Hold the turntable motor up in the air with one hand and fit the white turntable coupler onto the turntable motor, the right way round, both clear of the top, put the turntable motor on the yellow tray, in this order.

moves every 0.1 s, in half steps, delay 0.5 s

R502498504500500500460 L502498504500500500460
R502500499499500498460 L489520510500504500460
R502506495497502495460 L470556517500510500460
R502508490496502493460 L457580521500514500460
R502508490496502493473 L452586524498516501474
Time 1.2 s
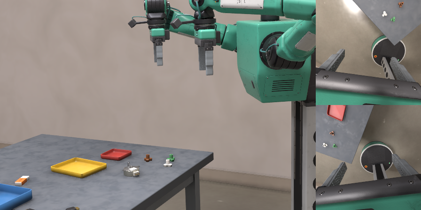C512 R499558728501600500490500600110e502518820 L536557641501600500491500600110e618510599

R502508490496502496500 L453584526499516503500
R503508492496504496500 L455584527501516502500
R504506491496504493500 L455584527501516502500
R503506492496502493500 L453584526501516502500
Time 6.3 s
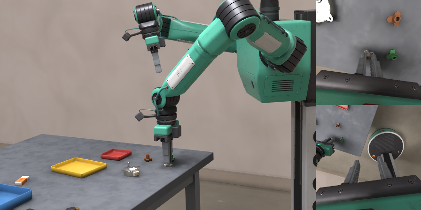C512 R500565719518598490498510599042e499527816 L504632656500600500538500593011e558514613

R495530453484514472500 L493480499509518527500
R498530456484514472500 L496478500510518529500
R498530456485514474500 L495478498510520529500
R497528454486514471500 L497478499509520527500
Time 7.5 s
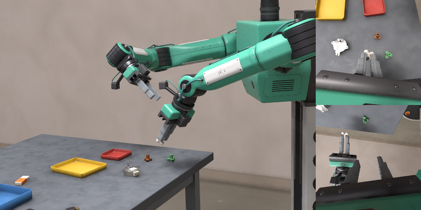C512 R496584689561563452539529587042e499561802 L500612655452582530569514571011e599530593

R492526457485516474500 L500476500510518529500
R494524456484514472500 L500476500510518529500
R494526456486514471500 L501476497509520527500e523546506
R499522453487514473500 L504474498509520527500e519558511
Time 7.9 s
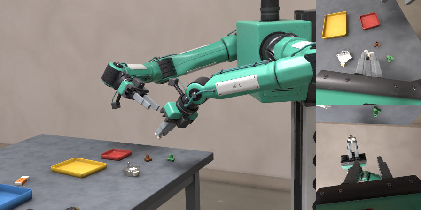C512 R494590678567543440554527580042e502573795 L499607654441568544575524562011e612546591

R505514457486514476500 L504476500508518525500e516568514
R508506476490510485500 L504484503504512518500e507546510
R504500496497504495500 Le497516504
hold
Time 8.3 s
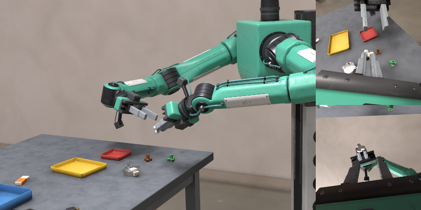C512 R492596668567521428568523570042e508583786 L498602654436551557577536553011e620559592

hold
hold
hold
R504496500
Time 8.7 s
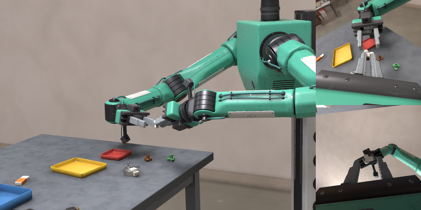C512 R492599660563505422576517562042e514590779 L498598653436538567576545547011e623571595

L504496500
R504496503
hold
hold
hold
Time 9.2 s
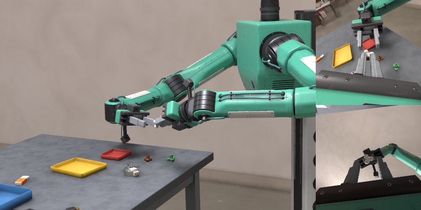C512 R492599661563506422576517562042e514590779 L498598653436538567576545547011e623571595

R513492491500498500500
R524486481
R527486478
R522492480497498499500 L504498503
R517496485
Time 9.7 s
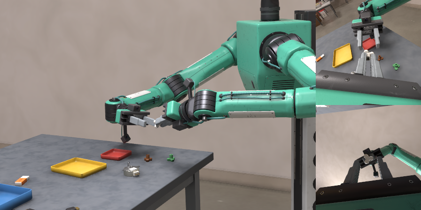C512 R493599660563506422576517562042e514590779 L498598653436538567576545547011e624571595

R514498488500500500500
R511498495
hold
hold
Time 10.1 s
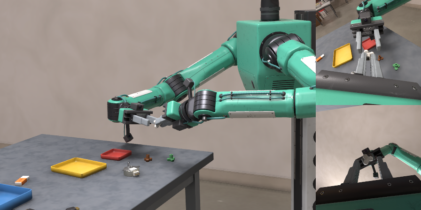C512 R496597657563506423576517563042e514589776 L498598653436538567576545547011e624571595

R502496504500500500460
R502496504500500500460
R502498504500500500460
R504498503500500500475
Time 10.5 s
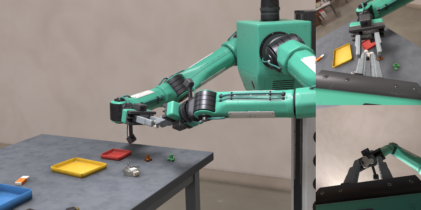C512 R499597653564505423575517564042e516589774 L498598653436538567576545547011e624571595

hold
hold
hold
hold
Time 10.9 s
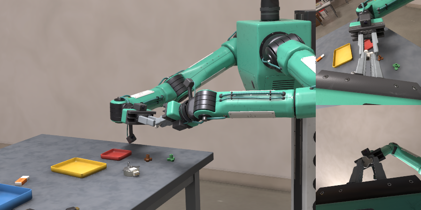C512 R499597654564505423575517564024e516589774 L498598653436538567576545547011e624571595

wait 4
L502496504500500500511
hold
hold
L503498501
L509494496500500500508
L519488488
R501498506500498509500 L518490482499502498520
R500500509500494522500 L507496479495506494500
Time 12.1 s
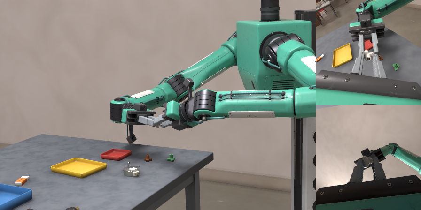C512 R499597654564505423575517564024e516589774 L498598653436538567576545547022e623571595

R497502513501490533500 L493502481493510490530
R496502513500488536500 L479510488491512487500e448424477
R495502512500490531500 L478512487489510487500e448432481
R498500510501492524500 L485508487491508491500e464492495
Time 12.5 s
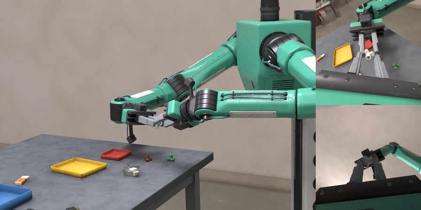C512 R499597654564505423575517564024e516589774 L500597652436538567576545547030e626573596

R501498506501494520500 L490506494494506492500e475536504
R501498506501494520500 L491506496494506492500e470544506
R498500510500492522500 L486510494493508490500
R495502512499490530500 L478512491492510488500
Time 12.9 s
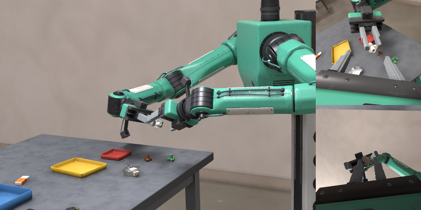C512 R498598655566519427566532568024e513584774 L498599648444545569582541540080e620565593

R495502512499490534500 L472514489489512487500
R495502512502490535500 L472514489488512486500
R495500512502488535500 L474514488488512486500
R495500512500488536500 L474514488488514486500
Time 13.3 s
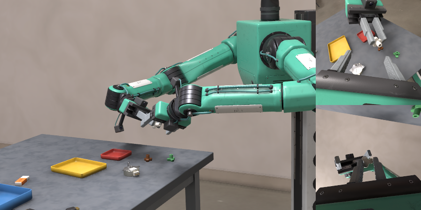C512 R497599656566530431556542572024e512580773 L494601645451553569587538532080e613567593

R493500513500490536500e487468506 L474514488488514486500
R490500512500490536500 L472514489488512486500
R490500512502488535500 L474514488489512487500
R494500510502488535500 L474514488489512487500
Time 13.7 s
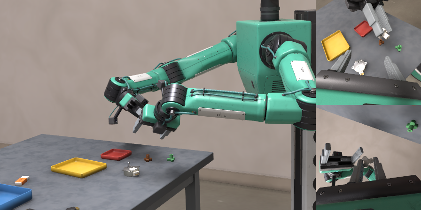C512 R495600658561546436539553575024e510575775 L488604643463562569593531522080e601578596

R494500510500490536500 L476514487488512486500
R490500512500490536500 L477516489488512486500
R488498512501488533500 L482524495488512486500
R492498511501488533500 L493534504489512487500
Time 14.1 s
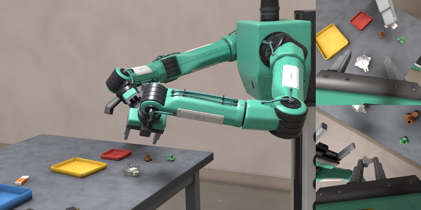C512 R493601660552562441516561578024e507568777 L482608640478571567597521509080e586584600

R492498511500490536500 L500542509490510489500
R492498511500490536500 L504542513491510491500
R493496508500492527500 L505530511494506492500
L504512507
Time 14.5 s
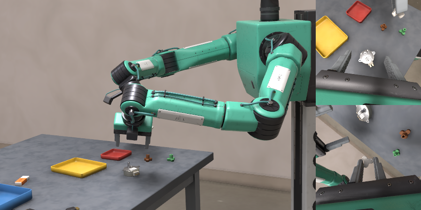C512 R491601662538574445493562578024e505563780 L476612637492578562599511498080e572585605

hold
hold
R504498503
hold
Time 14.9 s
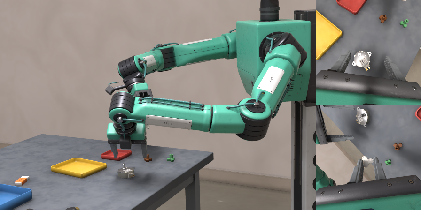C512 R488602664521583448470556577024e503558783 L475621638505582557599502489080e565586609

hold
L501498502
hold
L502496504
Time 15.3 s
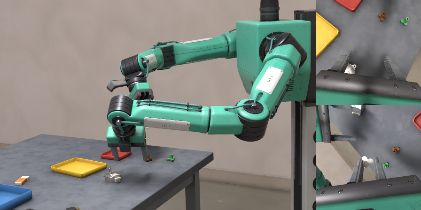C512 R488601664518584448466555577024e503556784 L475623639507583556599500489080e565587610

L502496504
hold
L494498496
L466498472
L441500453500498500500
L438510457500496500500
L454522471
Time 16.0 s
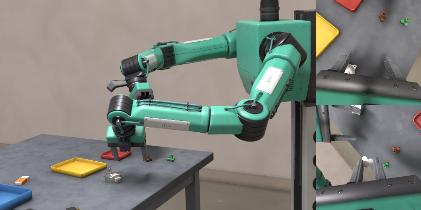C512 R488601664518584448467555577024e503556784 L475623639507583556599500489080e565587610

L477530489
L496534504
L504534512
L503526510
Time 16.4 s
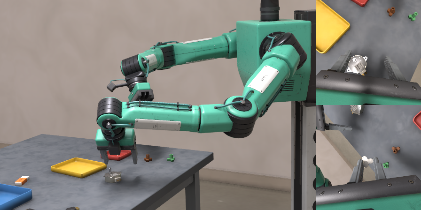C512 R488601664518584448467555577024e503556784 L466623631506582556599500490080e557585614

L503512505
hold
hold
L503496501498500501460
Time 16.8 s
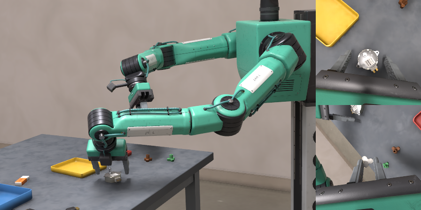C512 R488601664518584448467555577024e503556784 L461631629506582556600499490080e549584619

L501498502498500501460
L502498504500500500460
L502496504500500500460
L504496503500500500490
L504496503500500500490
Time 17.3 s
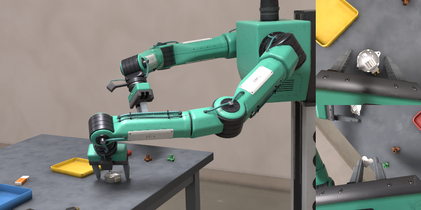C512 R488601664518584448467555577024e503556784 L461634630506583556600500490080e550586620

L503496501500500500490
hold
hold
hold
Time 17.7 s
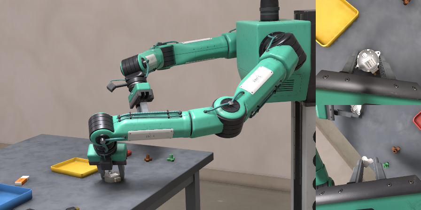C512 R488601664518584448467555577024e503556784 L461634630506583556600500490049e550586620

hold
R474498506501496511500 L504458503494498496500e493478495
R446498509502494521500 L504422507489496492500e490462489
R438496511501492524500 L503422532486496489500
R438496511502492526500 L502444562485496487500
R436496510502494526500 L499464579487496487500
R436496510502494526500 L498478586488496488500
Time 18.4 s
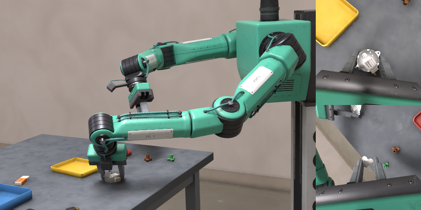C512 R488601664518584448467555577024e503556784 L461634630506583556600500490049e550586620

R436496510502492526500 L496482591488496490500
R439496508502492526500 L498482586488496490500
R458500496502494526500 L500486567492498493500
R475502486503494523500 L500492545e482490513
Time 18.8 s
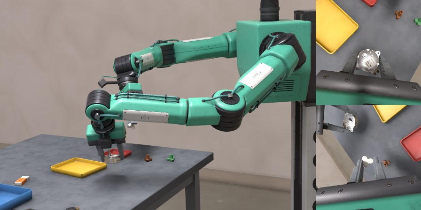C512 R475602666507586450453547575024e503554782 L461619636510588547599491494049e548580618

R491502487501496515500 L502494521e491490504
Le495494503
hold
R503496505
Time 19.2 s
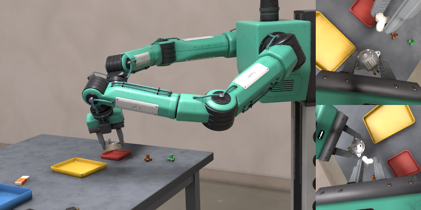C512 R460601667493587451441536572024e504552779 L460616655516591539598483498049e543581623

hold
hold
hold
L503498501
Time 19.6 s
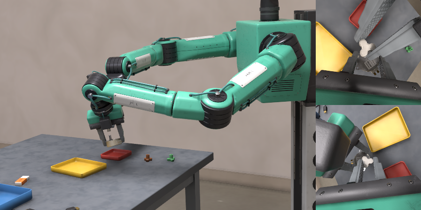C512 R456603664484586452435528571024e505551776 L460615661517591538598482499049e542580624

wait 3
R504502498
R505506493
R506506490
R504506494500498500500
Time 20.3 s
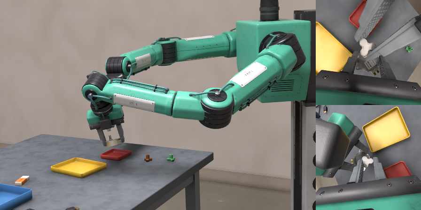C512 R456602665484586452435528571024e505551776 L460615661517591538598482499049e542580624

R504504498
R504504500500500500500
R505504502
R505502502
R504502503 L503496501
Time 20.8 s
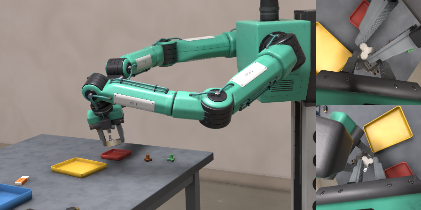C512 R457604663485586452435528571024e506552774 L460615661517591538598482499049e542580624

hold
hold
hold
R504502503
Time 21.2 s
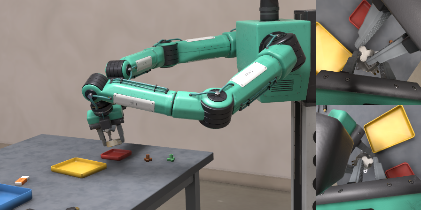C512 R457605662485586452435528571024e507553773 L460615661518591537598482499049e542580624

R505508502
R506514499
R507516496499500498500
R507516496
R507518496
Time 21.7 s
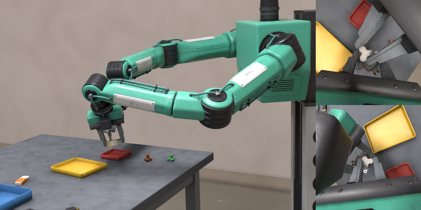C512 R457606662485586451435528570024e507553773 L460615661518591537598482499049e542580624

R507518496501498497500
R507518496
R507518496
R508516498500500500500
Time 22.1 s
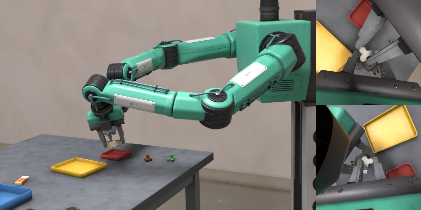C512 R458608661485586451435529570024e507555773 L461616660518591537598481499049e542580624

R505504502
R503494505501500502500
R502488508
R502486508503500501500
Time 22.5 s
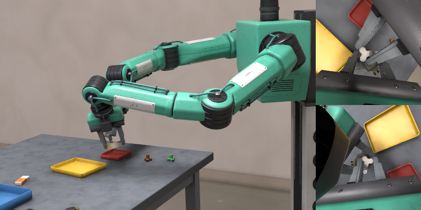C512 R458609661487586451435530570024e507555772 L461617660518591536598481500049e542580624

R501490506
hold
hold
hold
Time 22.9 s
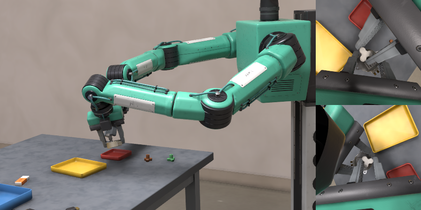C512 R458609661485586451435529570024e507555773 L460615661518591537598481499049e542580624

R503498505500500500511
R504500504
R504494504
R502484508
R501470520
